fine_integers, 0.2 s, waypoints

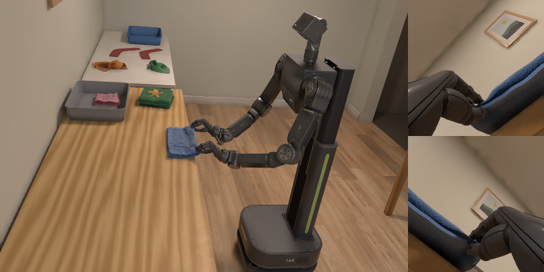R 572 -133 39, 97 -2 -23, 23 -1 97, 3, tips 12 29 106, 18 45 106, 3 45 106, -11 39 102, -23 40 92. L 574 107 38, 97 0 -24, -24 0 -97, 3, tips 14 -29 105, 18 -44 106, 1 -44 107, -11 -39 102, -23 -40 91. Base. Camera 847 1742 964, -16 -88 -46, -99 13 10
57219,-13317,3893,13924,13645,10762,327,1233,2900,10556,1805,4469,10627,279,4505,10636,-1118,3943,10232,-2342,3951,9215,57418,10691,3839,-13826,13819,-10883,299,1363,-2867,10545,1828,-4427,10616,58,-4425,10656,-1059,-3905,10238,-2341,-4020,9127,0,0,0

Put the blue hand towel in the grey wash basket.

57919,-13361,5444,14564,14278,10249,0,1707,6625,8586,1611,2418,9640,408,3371,10017,-1080,3813,10169,-2337,3947,9215,58097,10742,5338,-14414,14467,-10424,0,1724,-6480,8668,1532,-2293,9562,374,-3244,10017,-1029,-3854,10173,-2340,-4024,9127,8,-19,0
